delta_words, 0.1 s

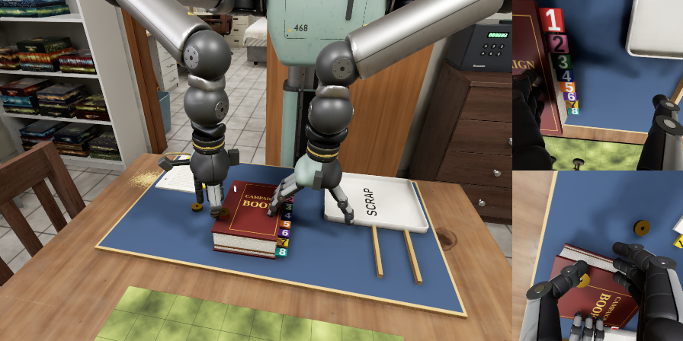R -98 415 513, -5 100 6, -27 -7 96, 33, tips 0 -22 144, 23 28 146, 0 28 147, -23 28 147. L 114 433 504, -6 100 1, 97 6 -23, 126, tips 0 84 140, 23 -82 141, 0 -82 142, -23 -82 142. Base. Camera 506, 0 54 84, 100 1 0

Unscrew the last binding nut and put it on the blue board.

R right 23 down 2 near 13 tipright 1 open 9t500490501i500500500m500500500r500500500 L right 5 down 12 away 1 tipright 4t500500500i500510504m500508504r500508504 B500500500
